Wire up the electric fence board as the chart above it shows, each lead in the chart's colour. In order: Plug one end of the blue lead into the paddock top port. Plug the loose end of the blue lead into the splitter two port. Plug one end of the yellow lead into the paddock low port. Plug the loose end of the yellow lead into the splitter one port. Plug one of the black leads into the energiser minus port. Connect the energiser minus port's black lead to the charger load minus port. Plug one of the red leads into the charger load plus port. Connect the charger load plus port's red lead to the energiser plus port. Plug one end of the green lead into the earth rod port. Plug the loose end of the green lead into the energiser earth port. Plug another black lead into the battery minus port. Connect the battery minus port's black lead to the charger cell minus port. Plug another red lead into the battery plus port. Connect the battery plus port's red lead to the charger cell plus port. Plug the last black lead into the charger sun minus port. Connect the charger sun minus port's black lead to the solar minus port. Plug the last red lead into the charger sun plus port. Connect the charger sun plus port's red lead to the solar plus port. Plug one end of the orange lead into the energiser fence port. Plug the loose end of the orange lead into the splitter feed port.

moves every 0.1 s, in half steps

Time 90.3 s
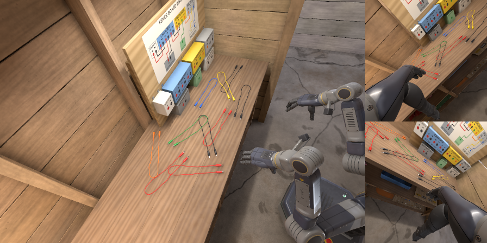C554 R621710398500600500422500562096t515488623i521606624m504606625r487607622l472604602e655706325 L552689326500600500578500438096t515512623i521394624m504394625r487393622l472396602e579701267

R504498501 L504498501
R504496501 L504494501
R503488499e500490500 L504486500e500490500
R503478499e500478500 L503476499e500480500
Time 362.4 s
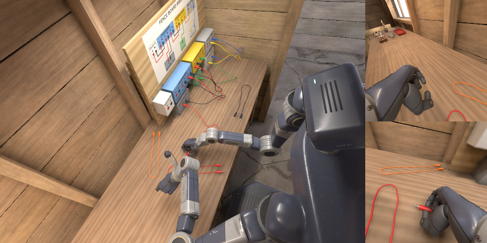C554 R468759375473590465421500561001t518534606i519557608m506544567r490540559l479540554e580731365 L442730324468590530569500572010t518471606i517435608m507457574r490460566l479461559e476676252

R500494500m500500497r500501497l500500498
R502488501
R503476499
R503468499500502500500m500501498r500501499l500501499
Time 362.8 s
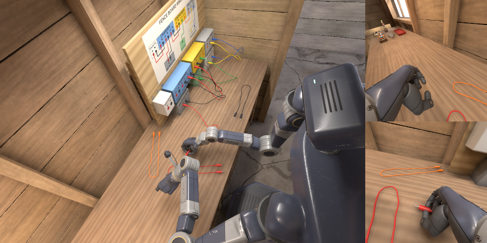C554 R468756374473590465421500561001t518534606i518557608m506544564r490541557l479541552e579731365 L442730324468590530569500572010t518471606i517435608m507457574r490460566l479461559e476676252

R504454506502506501500
R508442516503510503500
R518434540506520507500m500501499r499502499
R531432573510534508500
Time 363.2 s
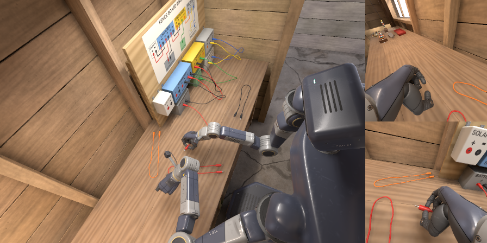C554 R471743381466590472429495570002t518534606i518557608m506545563r490542556l478541551e578731365 L442730324468590530569500572010t518471606i517435608m507457574r490460566l479461559e476676252

R542436594511544509500
R544442604513548510500t501505497i501494497
R543444606515548510500t501507497i502493496
R542446605518548509500t501508496i502492496
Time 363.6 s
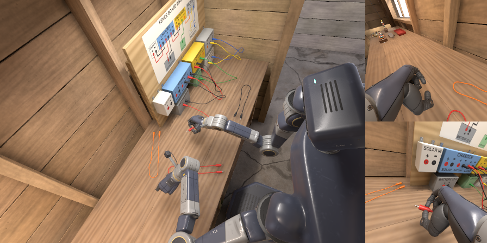C554 R479731405453588496458482589002t518534606i519557608m506545562r490543556l478542551e580731365 L442730324468590530569500572010t518471606i517435608m507457574r490460566l479461559e476676252

R542446603517550507500t501509496i502491495
R541446603517550505500t501510495i501490495
R540444604518548503500i501490494
R538446604519548501500t501512494i501489494
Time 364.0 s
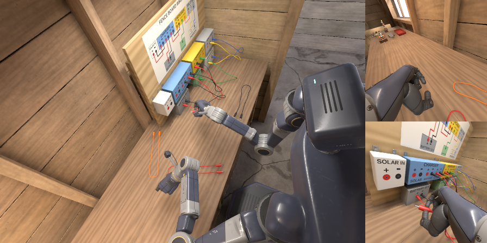C554 R487719429454585524493469595001t518534606i519556607m506545562r490543556l478542551e574730366 L442730324468590530569500572010t518471606i517435608m507457574r490460566l479461559e476676252

R538446604520550499500
R538446604519550497500
R526452606517548496500
R507464611517546496500
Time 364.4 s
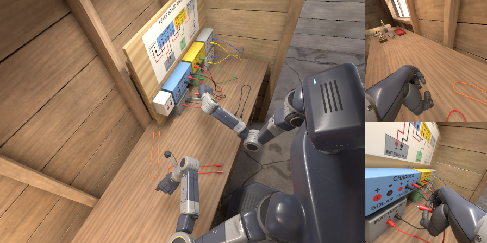C554 R494708453469581550526457586001t518535606i519556608m506545562r490543556l478542551e561725371 L442730324468590530569500572010t518471606i517435608m507457574r490460566l479461559e476676252

R482484598515538495500
R451510569510522497500
R439524540504508500500
R447522524503502499500
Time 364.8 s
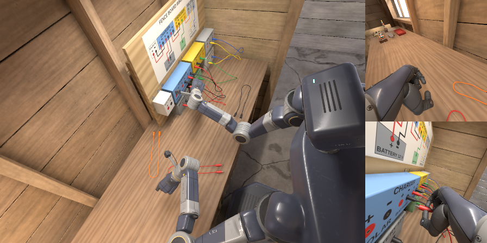C554 R484710467479579558538452579001t518535606i519556608m506545562r490543556l478542551e548716379 L442730324468590530569500572010t518471606i517435608m507457574r490460566l479461559e476676252

R464514515
R478508511t502510495i502491495
R490504504499500502500t501507497i501494497
R496500500t501505498i501495498
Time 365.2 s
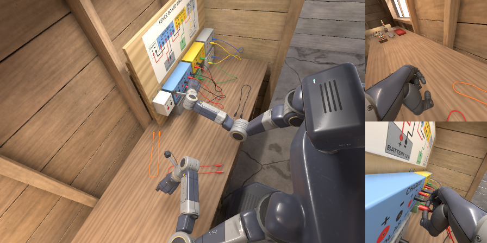C554 R479712469480578559538451579001t518534606i519556608m506545562r490543556l478542551e545712381 L442730324468590530569500572010t518471606i517435608m507457574r490460566l479461559e476676252

hold
R501500498
hold
hold
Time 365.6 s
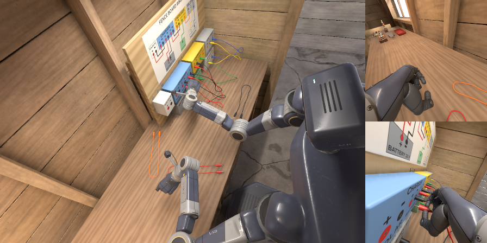C554 R479712469479578558538451579002t518534606i519557608m506545562r490543556l478542551e544712381 L442730324468590530569500572010t518471606i517435608m507457574r490460566l479461559e476676252

hold
hold
R502498501500502500500
R497498501499510497500
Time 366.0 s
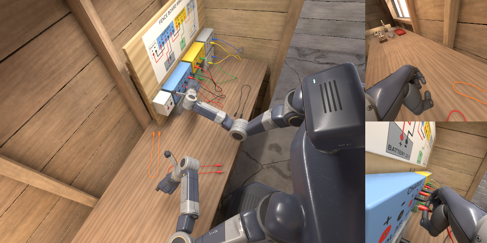C554 R479712469480579559539452578002t518534606i519557608m506545562r490543556l478542551e544711381 L442730324468590530569500572010t518471606i517435608m507457574r490460566l479461559e476676252

R493498501499518497500
R490498503499514497500
R491498505
R493498506
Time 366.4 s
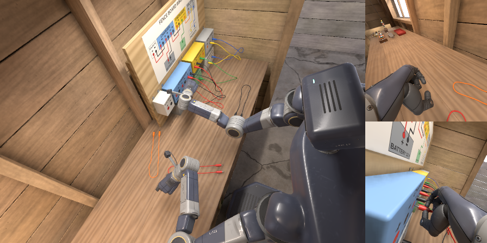C554 R477712470487579559545451575002t518534606i519557608m506545562r490543556l478542551e539706383 L441730324468590530569500572010t518471606i517435608m507457574r490460566l479461559e476676252

R494498504
R496498505
R497498503
hold
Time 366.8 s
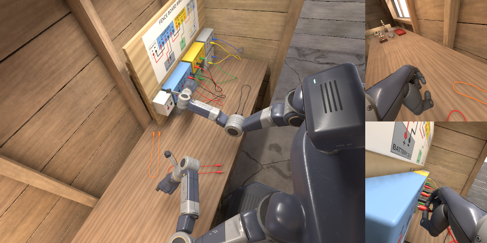C554 R476712471487579559545451575002t518534606i519557608m506545562r490543556l478542551e538704384 L442730324468590530569500572010t518471606i517435608m507457574r490460566l479461559e476676252

R497498501t502507497i501493496
Rt502508497i501492496
Rt502509496i501491495
Rt502510495i501490495
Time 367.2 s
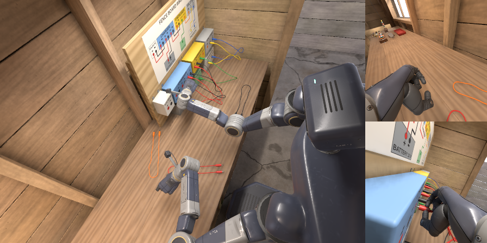C554 R475712471487579559544451575001t517534606i519556608m506545562r490543556l478542551e538704384 L442730324468590530569500572010t518471606i517435608m507457574r490460566l479461559e476676252

Rt502511494i502490494
Rt503515492i503486492m500500501
R493498501t504524484i505479484r500500501
R488500502t505529479i506474479
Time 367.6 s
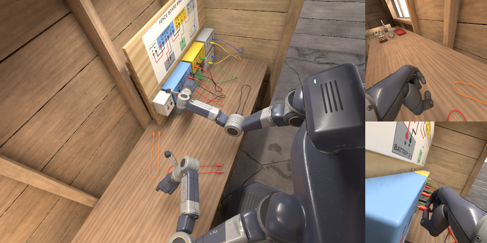C554 R475712471487579559545451575001t517535606i519556608m506545563r490543556l478542551e538704384 L442730324468590530569500572010t518471606i517435608m507457574r490460566l479461559e476676252

R484498502i507474478
R482500501t506529478r500500499
R478498500
R476498501t507528479
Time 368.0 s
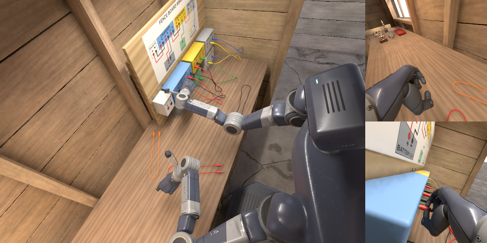C554 R473712471487580559545452575000t516537605i518557608m506545563r490543556l478541551e536701385 L442729324468590530569500572010t518471606i517435608m507457574r490460566l479461559e476676252

R476500501t506527479i507472477m500500499
hold
R485500500
R487498499
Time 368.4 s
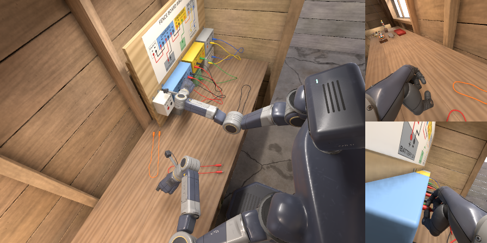C554 R472712472487579559545452575000t515538605i518558608m506545562r490543556l478541551e535700385 L442730324468590530569500572010t518471606i517435608m507457574r490460566l479461559e476676252

R496498500
R506498502
R511496500
R513496499
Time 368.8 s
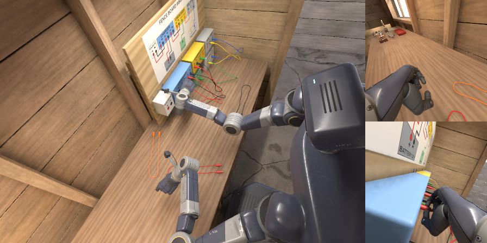C554 R472712472486579559544451575000t516537605i518558608m506545562r490543556l478541551e536702385 L441730324469590530569500572010t518471606i517435608m507457574r490460566l479461559e476677252

hold
Rt505524481i507473480r500501499
Rt505527478i507472477
hold
R504498500500500500500 B500500500
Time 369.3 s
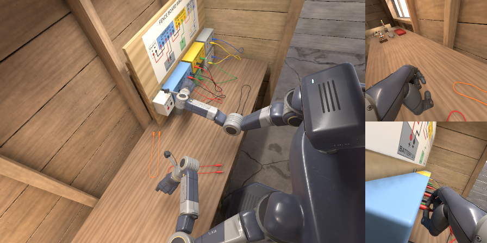C554 R473712472486579559544451576000t517537606i518558608m506545562r490543556l478541551e537703385 L441730324468590530569500572010t518471606i517435608m507457574r490460566l479461559e476676252

hold
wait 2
R503498499500500500500
hold
hold
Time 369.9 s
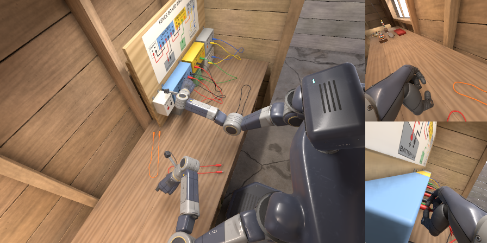C554 R472712472487580559543451576000t517537606i518558608m506545562r490543556l478541551e537702385 L442730324468590530569500572010t518471606i517435608m507457574r490460566l479461559e476676252

hold
Rt505526480i507472478
Rt502514492i503485492
Rt500499500i500499500
Rt500498500i500501500
Rt500498500i499503500
Rt500497499i499503499
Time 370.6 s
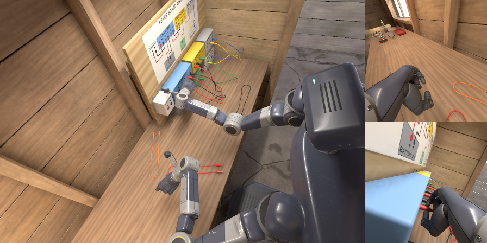C554 R472712472486580559543451576003t516535606i518560609m506545562r490543556l478541551e536702385 L442730324468590530569500572010t518471606i517435608m507457574r490460566l479461559e476676252

Rt500493501i499506499m500499503r500498502l500499502
Rt501494501i499506499m500498507r500499504l501497503
Ri500503500m500499508r500498507l501498505
Rt501500500m500499507l500499503
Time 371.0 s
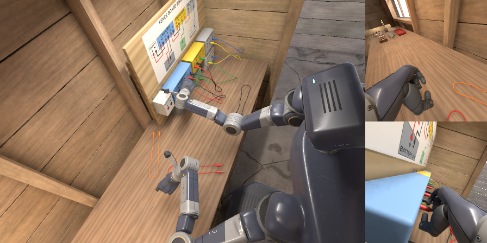C554 R472712472486580559543451576011t517528607i517566608m506544570r490541561l479539555e537702385 L441730324468590530569500572010t518471606i517435608m507457574r490460566l479461559e476676252

Rm500500505r500500504l500500502
R505494498r500500502l500500502
R509486495501502503500m500500502r500500502
R510478491r500500502
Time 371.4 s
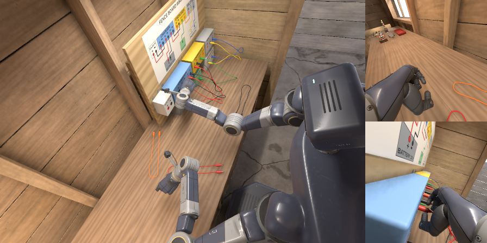C554 R473710471486579560545451575010t517529607i518565608m506543574r490541564l478539557e537703384 L441730324468590530569500572010t518471606i517435608m507457574r490460566l479461559e476676252

R512472486499498502500r500500502l501500502
R525468480497492501500r500499501
R546466477497488501500r500499501
R564472474495480502500l500500501
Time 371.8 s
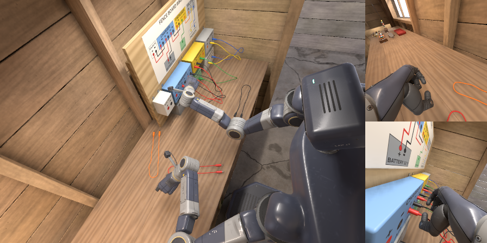C554 R480704467481580557539453579010t517529607i518565608m506543574r490540566l479539559e540708381 L441730324468590530569500572010t518471606i517435608m507457574r490460566l479461559e476676252

R580480474491470505500
R588486475490464504500
R597486474488458504500
R606488472486454503500
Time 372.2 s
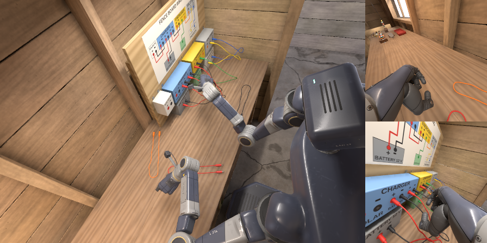C554 R499701461464584541516462591010t517529607i518565608m506543574r490540566l479539560e555721377 L442730324468590530569500572010t518471606i517435608m507457574r490460566l479461559e476676252

R609488471486452503500
R609488471487450501500
R604496471486450498500
R600506471486448498500
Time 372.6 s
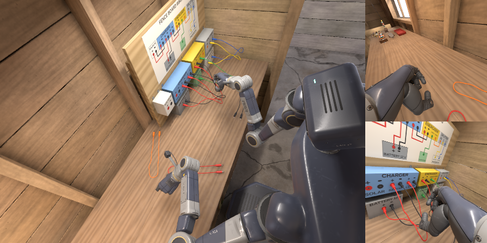C554 R521701454453587517482472594010t517529606i518565608m506543574r490540566l479539560e567726377 L442730324468590530569500572010t518471606i517435608m507457574r490460566l479461559e476676252

R592522475484448498500
R584538480484448496500
R578558484485448494500
R572574488486450492500
